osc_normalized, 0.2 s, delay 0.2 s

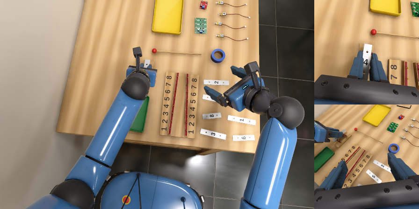R 571 -116 997, 51 51 -69, 75 -66 7, 94. L 620 135 864, 64 3 -76, 5 -100 0, 19. Camera 279 31 1660, 26 4 -96, 21 -98 1

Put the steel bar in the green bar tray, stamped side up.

[0.000, 0.000, 0.000, 0.000, 0.000, 0.000, -1.00, -0.250, -0.004, 0.030, 0.000, 0.000, 0.000, 0.99]
